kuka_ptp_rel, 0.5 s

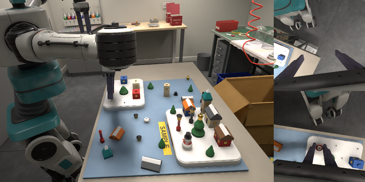R joints 96 62 -103 135 -87 81 -76, 293 -212 65, -10 7 -99, 54 84 0, 29. L joints 130 54 -105 114 -61 97 -121, 373 235 264, 0 0 -100, 0 100 0, 128. Torso joints 375. Base. Camera 42 -856 473, 45 74 -51, 83 -55 -6

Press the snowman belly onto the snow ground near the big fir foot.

R: PTP_REL {A1 1.80, A2 -0.41, A3 -3.45, A4 -0.09, A5 -0.66, A6 -1.96, A7 0.00}
R: GRIP(0.0)
L: PTP_REL {A1 0.33, A2 -0.17, A3 0.25, A4 -0.44, A5 0.40, A6 0.48, A7 -0.11}
SET_torso({t1 -4.1})
